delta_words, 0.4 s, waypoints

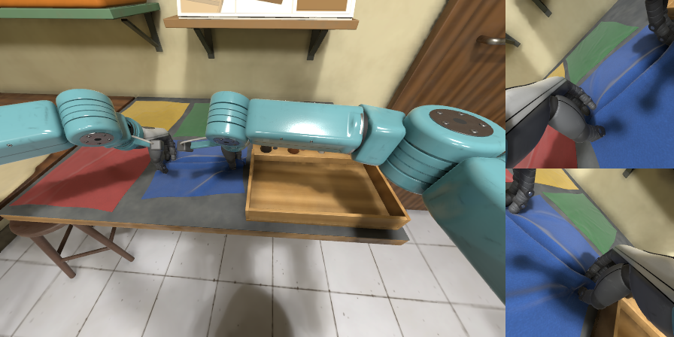R -52 339 348, 0 100 0, 0 0 100, 15, tips 16 34 121, 20 60 123, 4 68 124. L -238 337 350, 0 100 1, -1 1 -100, 34, tips 15 -21 125, 21 -70 126, 4 -69 125. Base. Head 4 46. Camera 353, 0 72 69, 100 0 0

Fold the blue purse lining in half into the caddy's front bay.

R down 1 tipaway 0 close 12t500505500i500496500m500492500 L down 3 close 31t501481496i499514497m500507498 B500500500 E500500
